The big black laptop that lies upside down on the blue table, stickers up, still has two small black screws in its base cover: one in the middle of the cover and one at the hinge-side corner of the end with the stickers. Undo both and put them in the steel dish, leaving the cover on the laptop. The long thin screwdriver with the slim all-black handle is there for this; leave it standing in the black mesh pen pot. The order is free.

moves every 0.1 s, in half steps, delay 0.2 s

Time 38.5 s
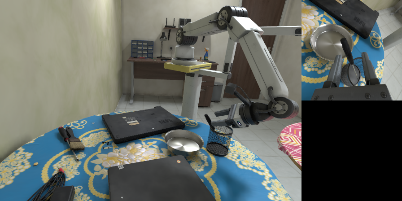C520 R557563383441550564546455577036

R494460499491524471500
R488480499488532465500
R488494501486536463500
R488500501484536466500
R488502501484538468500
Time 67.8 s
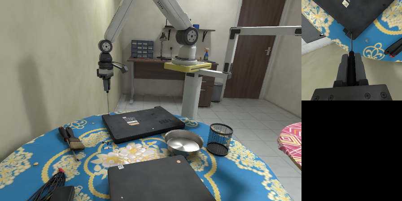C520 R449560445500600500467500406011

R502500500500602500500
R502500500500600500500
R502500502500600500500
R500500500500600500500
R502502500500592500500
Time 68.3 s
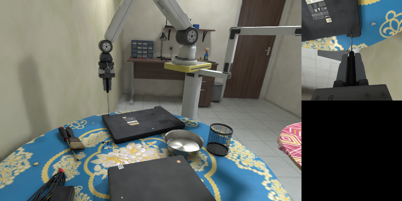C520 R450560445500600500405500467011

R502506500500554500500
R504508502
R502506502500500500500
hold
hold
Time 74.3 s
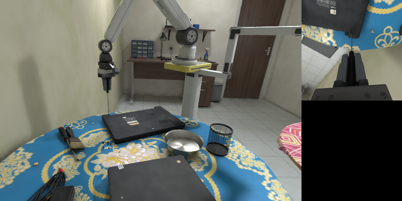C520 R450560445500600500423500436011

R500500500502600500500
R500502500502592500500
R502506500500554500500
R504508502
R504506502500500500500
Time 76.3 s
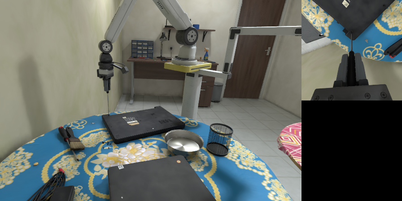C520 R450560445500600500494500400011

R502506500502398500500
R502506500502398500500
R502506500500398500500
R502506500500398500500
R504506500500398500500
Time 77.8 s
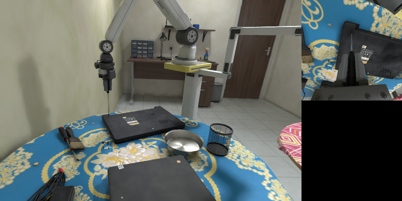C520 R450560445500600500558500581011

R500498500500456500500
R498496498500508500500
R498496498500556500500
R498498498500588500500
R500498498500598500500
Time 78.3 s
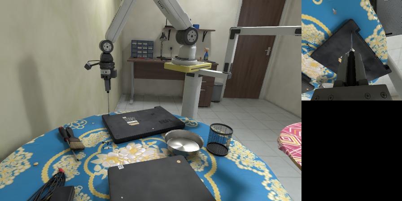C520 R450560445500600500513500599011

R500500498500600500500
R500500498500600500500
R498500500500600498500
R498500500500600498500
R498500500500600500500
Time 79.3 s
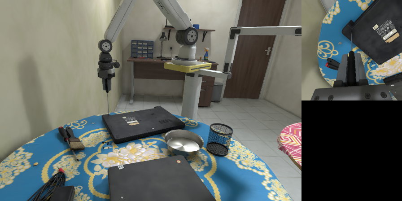C520 R450560445500600500593500463011

R500500502500600500500
R500500502500600500500
R498500502500600500500
R498500502500600498500
R500500502500600498500
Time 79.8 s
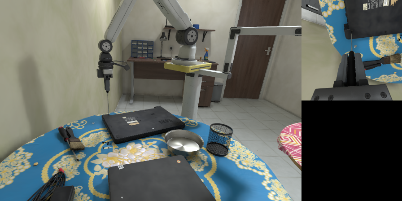C520 R449560445500600500528500404011

R500500502500600500500
R500500502500600500500
R502500502500600500500
R502500502500602500500
R502500500502600500500
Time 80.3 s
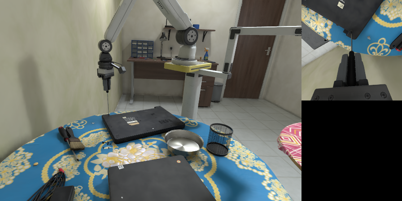C520 R449560445500600500451500413011

R500498500500600500500
R500500500500600500500
R502502500500602500500
R502504500500592500500
R504506502500554500500
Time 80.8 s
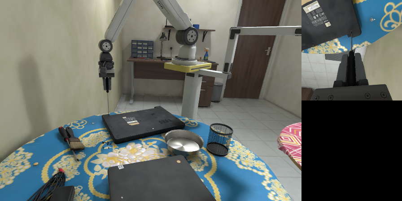C520 R450560446500600500400500494011

R502508502
R502506502
hold
hold
R502506500502490500500
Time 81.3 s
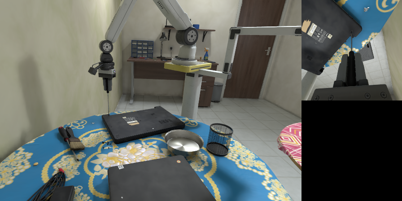C520 R450560446500600499404500527011

R500506500502458500500
R500506502500422500500
R500506502500404500500
R500506500500400500500
R500506500502398500500
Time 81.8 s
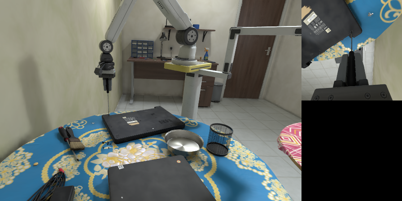C520 R450560446500600499400499491011

R500506500502396500500
R500506500500396500500
R500506500500398500500
R500506500500398500500
R500506498502398500500
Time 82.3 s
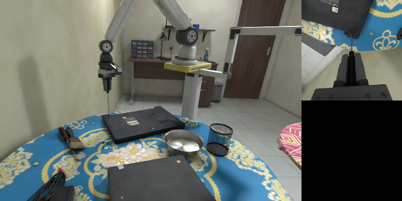C520 R450560445500600499444499417011

R502506498502398500500
R502506500500398500500
R502506500500398500500
R502506500500398500500
R502506500500396500500
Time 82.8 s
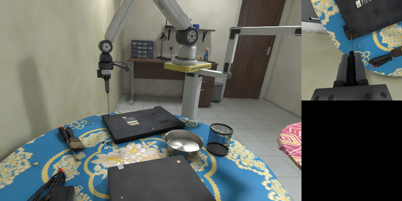C520 R450560445500600500529500404011

R502506500500398500500
R504506500500398500500
R504506500500398500500
R504506500500396500500
R504506500500396500500
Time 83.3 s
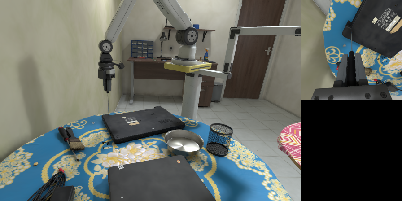C520 R450560445500600499593500462011

R504506500500398500500
R504506502500398500500
R504506502500398500500
R502506502500398500500
R502506502502398500500
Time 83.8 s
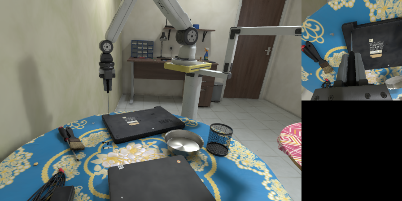C520 R450560445499600499588501548011

R502506502502396500500
R502506502500396500500
R502504502500418500500
R500498500500458500500
R498496498500508498500
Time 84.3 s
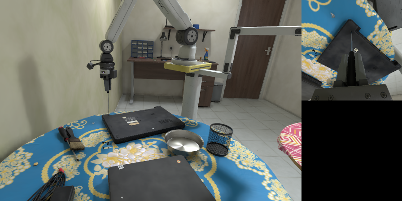C520 R450560445500600500519501598011

R498496498500556498500
R498498498502586500500
R500500498502598500500
R500500498500600500500
R500500500500600500500
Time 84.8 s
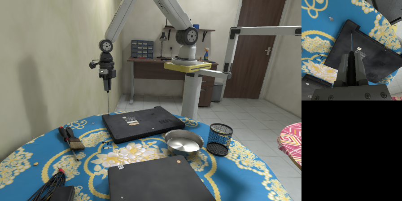C520 R450559445500600500550500587011

R498498500500600500500
R498500500500600500500
R498500500500602500500
R498500500500602500500
R498500500500600500500
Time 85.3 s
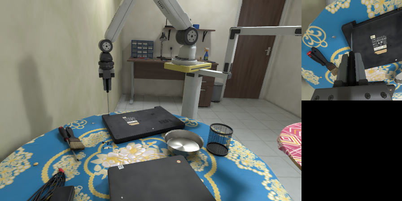C520 R450560445500600500599500515011

R498500500500600500500
R498500500500600498500
R500500500500600498500
R500500502502600500500
R500500502502600500500
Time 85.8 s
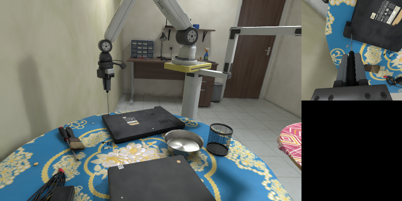C520 R449559445500600499573500432011

R500500502500600500500
R500500502500600500500
R500500502500600500500
R500500500500602500500
R500500500500602500500
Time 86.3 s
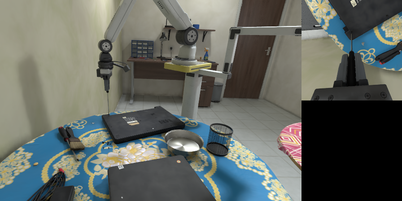C520 R449560445500600500493500400011

R500500502500600500500
R500500502500600500500
R502500502500600500500
R502500500500600500500
R502500500500600500500
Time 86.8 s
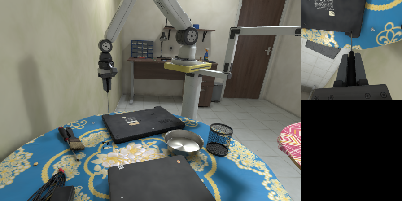C520 R450560446500600500418500443011

R502500500500602500500
R502502500500592500500
R502506502500554500500
R502508502
R502506502500500500500
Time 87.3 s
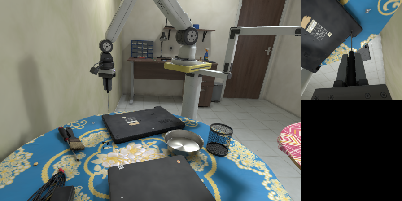C520 R450560446500600500403500524011

hold
hold
R500506500502458500500
R500506500502420500500
R500506500500400500500
R500506502500398500500
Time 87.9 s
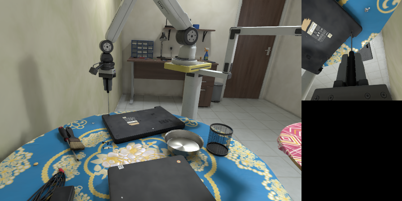C520 R450560446500600500400500508011

R500506500500398500500
R500506500500398500500
R500506500500398500500
R500506500500398500500
R500506498500398498500
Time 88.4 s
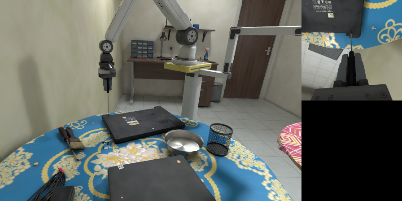C520 R450560446499600500424499435011

R500506498500398498500
R502506498500398500500
R502506500500398500500
R502506500500396500500
R502506500500398500500
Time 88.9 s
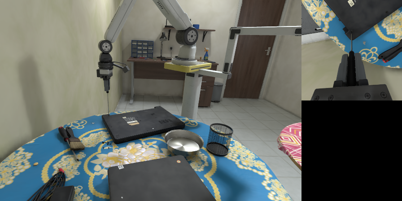C520 R449560445500600500502500400011

R504506500500398500500
R504506500500398500500
R504506500502396500500
R504506500502398500500
R504506500500398498500
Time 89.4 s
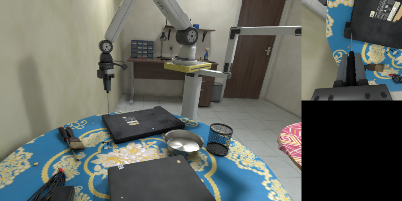C520 R450560445499600499579500439011

R504506502500398498500
R504506502500396500500
R504506502502398500500
R504506502502398500500
R504506502502398500500
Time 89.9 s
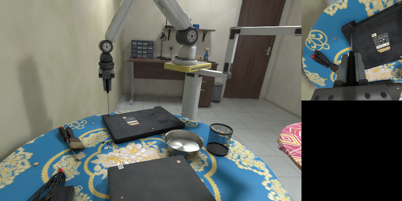C520 R450560445499600499595501532011

R502506504502398500500
R502506504502396498500
R502506504502396498500
R502504502502418500500
R500498502500458500500
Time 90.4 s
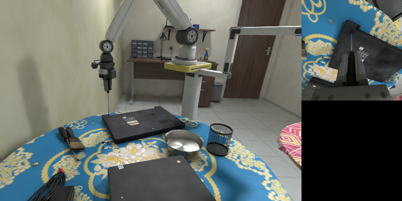C520 R450560445500600499543501590011

R498496500500508500500
R498496498500556500500
R500498498502586500500
R500498498502598500500
R498500498500600500500
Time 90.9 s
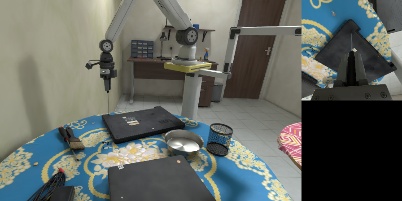C520 R450559445500600500534500594011

R498500498500600500500
R498500500500600500500
R500500500500600500500
R500500500500602500500
R498500500500602500500
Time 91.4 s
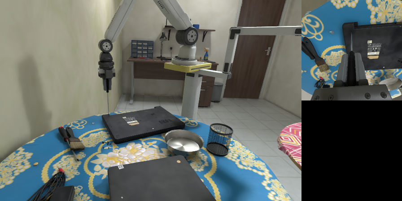C520 R450559445500600500591500541011

R498500500500600500500
R498500500500600500500
R500500500500600500500
R500500500500600500500
R500500502500600498500
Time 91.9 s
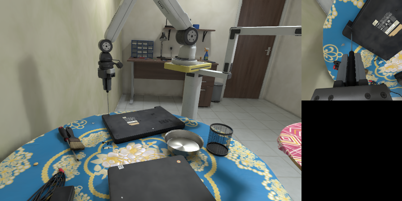C520 R450559445500600500589500454011

R498500502500600500500
R498500502500600500500
R500500502500600500500
R500500502500602500500
R500500502500602500500
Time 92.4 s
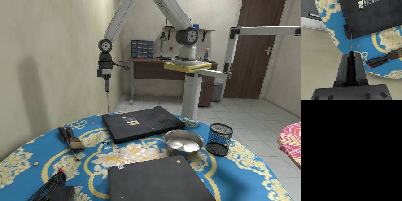C520 R449559445500600500520500402011

R500500502500600500500
R500500502500600500500
R502500500500600500500
R502500500500600500500
R502498500500600500500
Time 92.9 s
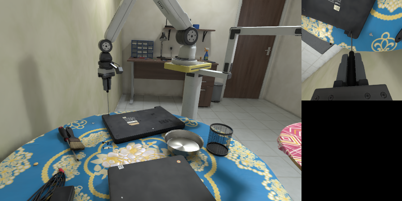C520 R449559446500600500436500423011

R500500500500600500500
R500502500500602500500
R502504500500592500500
R502506502500554500500
R502508502
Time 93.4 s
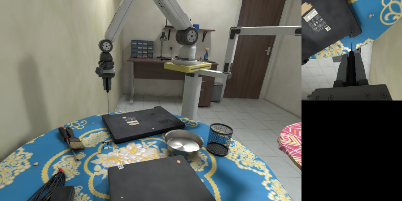C520 R450560446500600500400500503011

R502506502500500500500
hold
hold
R500506500502492500500
R500506500502460500500
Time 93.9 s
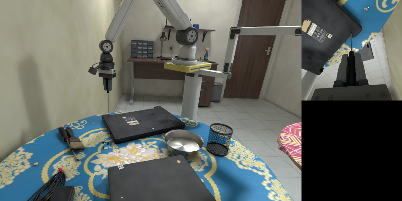C520 R450560446500600499403500526011

R500506502500424500500
R500506502500402500500
R500506500500398500500
R500506500500398500500
R500506500500398500500
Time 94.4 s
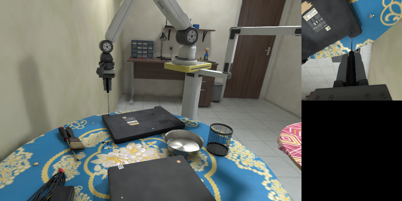C520 R450560446500600500401500483011

R500506500500398500500
R500506500502398500500
R500506500502396500500
R502506500500396500500
R502506500500398500500
